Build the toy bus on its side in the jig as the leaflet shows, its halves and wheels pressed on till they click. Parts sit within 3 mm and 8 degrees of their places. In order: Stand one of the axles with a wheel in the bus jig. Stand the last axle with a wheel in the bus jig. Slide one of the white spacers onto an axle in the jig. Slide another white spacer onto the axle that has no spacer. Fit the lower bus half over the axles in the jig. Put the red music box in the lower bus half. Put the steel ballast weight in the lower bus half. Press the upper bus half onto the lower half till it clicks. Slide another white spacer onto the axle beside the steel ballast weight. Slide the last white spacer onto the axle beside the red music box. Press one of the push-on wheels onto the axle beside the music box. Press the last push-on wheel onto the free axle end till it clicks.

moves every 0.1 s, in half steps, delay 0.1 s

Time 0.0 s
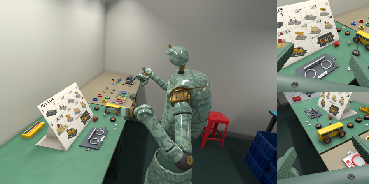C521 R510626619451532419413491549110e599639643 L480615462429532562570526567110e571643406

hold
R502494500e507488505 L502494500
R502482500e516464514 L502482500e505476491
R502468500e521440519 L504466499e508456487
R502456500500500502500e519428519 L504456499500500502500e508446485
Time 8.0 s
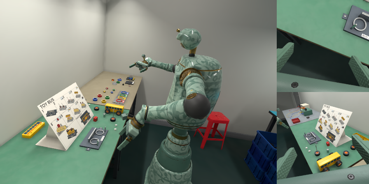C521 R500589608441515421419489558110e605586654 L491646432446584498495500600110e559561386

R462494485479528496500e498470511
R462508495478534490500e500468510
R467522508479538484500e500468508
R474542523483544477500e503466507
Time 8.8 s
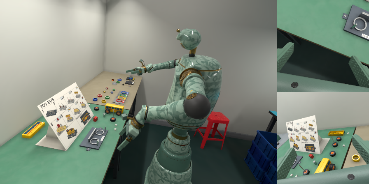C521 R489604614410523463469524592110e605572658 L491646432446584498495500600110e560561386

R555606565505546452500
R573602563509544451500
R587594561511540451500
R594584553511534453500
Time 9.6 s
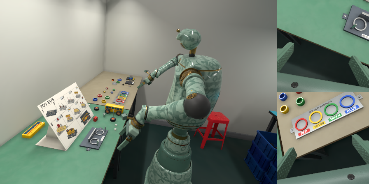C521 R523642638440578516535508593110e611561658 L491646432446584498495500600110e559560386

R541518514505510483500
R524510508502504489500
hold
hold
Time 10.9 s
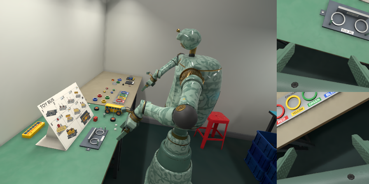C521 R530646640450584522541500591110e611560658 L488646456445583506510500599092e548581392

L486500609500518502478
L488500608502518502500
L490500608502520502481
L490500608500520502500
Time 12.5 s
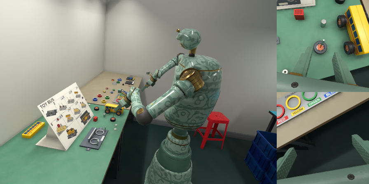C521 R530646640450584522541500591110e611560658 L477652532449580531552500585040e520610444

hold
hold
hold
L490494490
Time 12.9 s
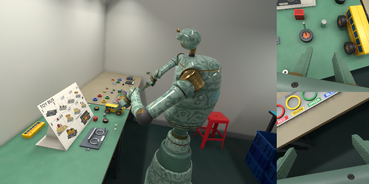C521 R530646640450584522541500591110e611560658 L477652532449580531552500585040e520610443

L475486478
L465480468
L458480463502502500500
L458494473
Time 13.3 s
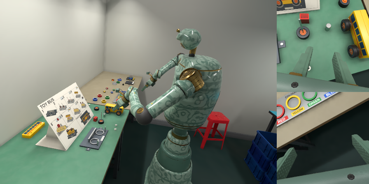C521 R530646640450584522541500591110e611560658 L471649526449580531552500585040e519606438

L461510489
L474518501
L487516505
L494508503
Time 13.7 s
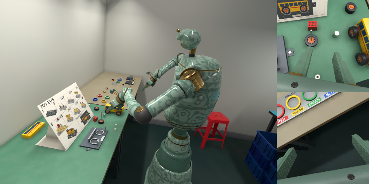C521 R530646640450584522541500591110e611560658 L464651524450580532553499585040e518606439

hold
L502500500
hold
hold
hold
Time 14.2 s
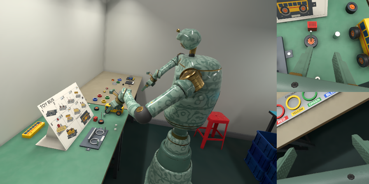C521 R530646640450584522541500591110e611560658 L464652525450580532553499585040e518606439

L497494494500492500500
L492486489500486500500
L489480486500480500500
L484480483500476500500
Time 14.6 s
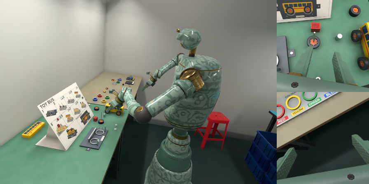C521 R530646640450584522541500591110e611560658 L462650523447580527544499590040e518606440

L481494485498478500500
L478508492498484500500
L480514500500492500500
L482516503
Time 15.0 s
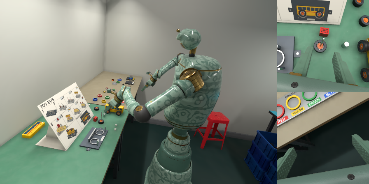C521 R530646640450584522541500591110e611560658 L457651521444581520533500594040e517606443

L493512503
hold
hold
hold
L488516502
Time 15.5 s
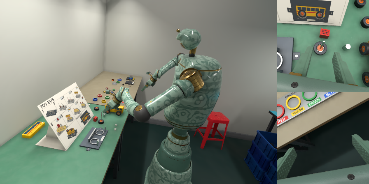C521 R530646640450584522541500591110e611560658 L456652521444581520533500594040e517606444

L475532507
L469540510
L472540512
L477532508
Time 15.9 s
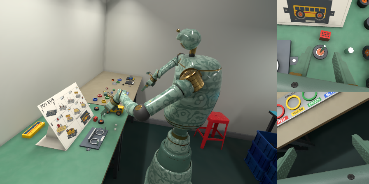C521 R530646640450584522541500591110e611560658 L451660523444581520533500594040e516607450

L485522505500502502500
L491512504
L496506501
hold
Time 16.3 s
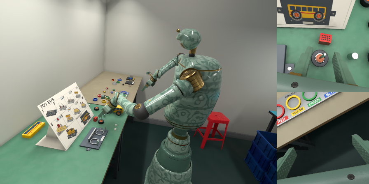C521 R530646640450584522541500591110e611560658 L448664524444580520534500594040e516608452

hold
L500498500500500500460
hold
hold
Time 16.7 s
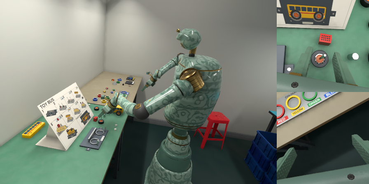C521 R530646640450584522541500591110e611560658 L448664524444580520534500594016e516608452

hold
hold
hold
L501480496500498500500
L502462487
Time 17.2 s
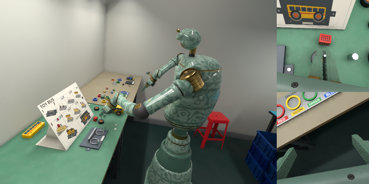C521 R530646640450584522541500591110e611560658 L448663524444580520533500594004e516607451

L503456463502494500500
L504460438502490500500
L505468418500488500500
L505474407500486500500e519492431
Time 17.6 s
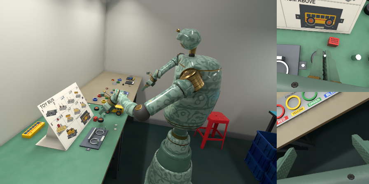C521 R530646640450584522541500591110e611560658 L448654511442580517527499596004e517605440

L504480404500486500500e524490432
L504484402500486498500e524484432
L504484402500484498500
L504484402500484500500
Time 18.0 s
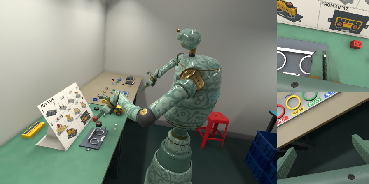C521 R530646640450584522541500591110e611560658 L449650490442580510516499599004e522601424

L506482401500486500500
L504484406500486500500
L505492418500486500500
L504500434498490500500
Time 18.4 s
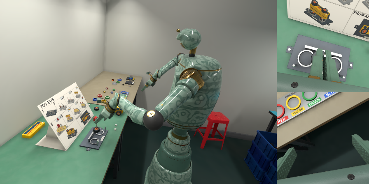C521 R530646640450584522541500591110e611560658 L450647469441580504505499600004e529596412

L501512461498494500500
L499520486
L502514498
hold
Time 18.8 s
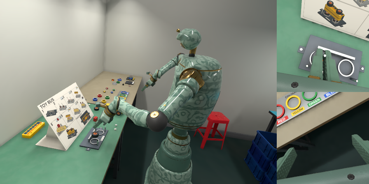C521 R530646640450584522541500591110e611560658 L450650464440580502502499600004e531595410

L500500500
L500500500
L500502500
L498516502
L498532502
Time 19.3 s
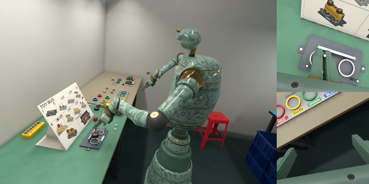C521 R530646640450584522541500591110e611560658 L450651464440580502503500600004e531596410

L498540500
L500540500
L500532500
L500524500
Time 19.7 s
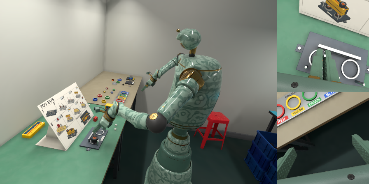C521 R530646640450584522541500591110e611560658 L450660464440580502503499600004e531600412

L502512500
hold
hold
hold
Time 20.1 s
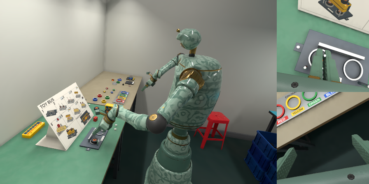C521 R530646640450584522541500591110e611560658 L449662464440580502503499600004e532600413

L502502500502500498522
hold
L500500500500500500500
hold
R491500498 L504490499
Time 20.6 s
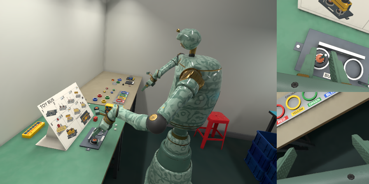C521 R530646640450584522541500591110e611560658 L450662464440580502503499600026e532600413

R472502491 L514476499
R450504483500496502500 L522460500
R430504477501494504500 L529448501
R418506475500494502488 L524440497
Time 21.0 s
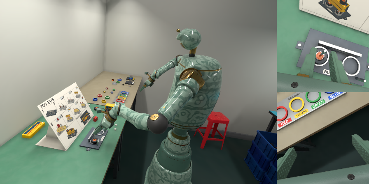C521 R522647638449583521539500592110e606570658 L453656464440580502503499600026e533597409

R409506472500494502500e439574487 L512438498
R407506469501494504469e432566483 L502448500
R405508469503494504500 L500464500
R407508469503492504475 L500478500
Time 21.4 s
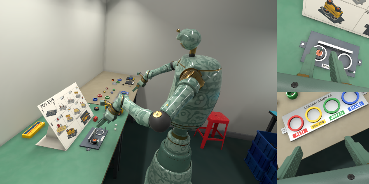C521 R502648631447582519534500594071e591586654 L456644464440580502503499600026e533592406

R407506469501492504500
R407506471501494504495
R407508471501494504500
R413508472501494504500
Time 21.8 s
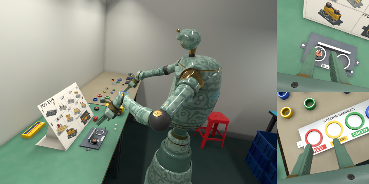C521 R480650624444581517529500596040e574596645 L455642464440580502503499600026e533592406

R424506476501494504500
R439502481
R459502487500498502500
R478502494500498502500
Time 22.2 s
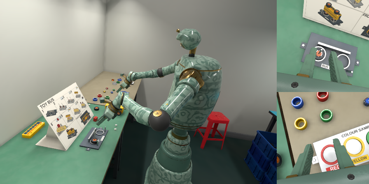C521 R465651619442580515525500597040e563599638 L455642464440580502503499600026e533592406

R494500499
hold
hold
hold
hold
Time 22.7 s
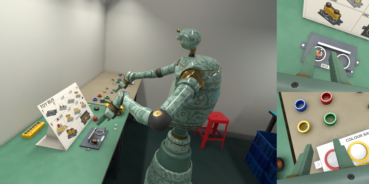C521 R463651618442580515524500597040e562599637 L455642464440580502503499600026e533592406

B503500505
B508500514
B513500524
B517501532
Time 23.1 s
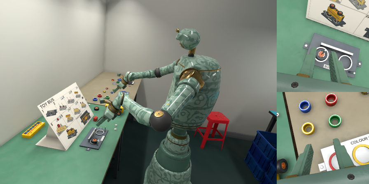C521 R458651615441580513522500598040e559599637 L455642460440580501500499600026e533592405

B521501539
B523501543
B524501545
B524501546
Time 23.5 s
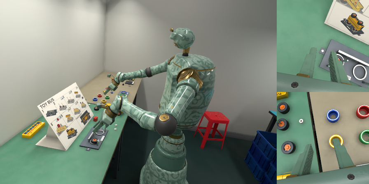C521 R435651595440580504508500600040e530599630 L454642442441580492486499599026e540592397

B523501543
B521501538
B517501532
B512500524
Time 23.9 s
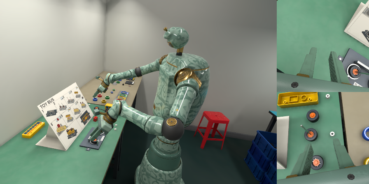C521 R417652575440580497496500600040e508599622 L455642425442580485474499597026e546592392

B507500514
hold
hold
R493510495 B500500500
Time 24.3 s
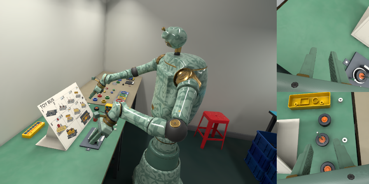C521 R415651571440580496493500600040e503599620 L456642422443580484471499596026e547592391

R479522489498498500500
R473528488
R475530491500498502500
R476530495
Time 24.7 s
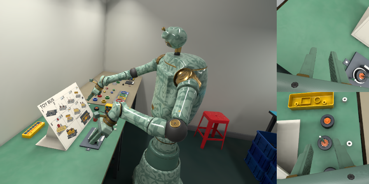C521 R409658568440580494492501600040e500601614 L456642422443580484471499596026e547592391

R478526497
R484520498
R488516498
R494510501500500500500
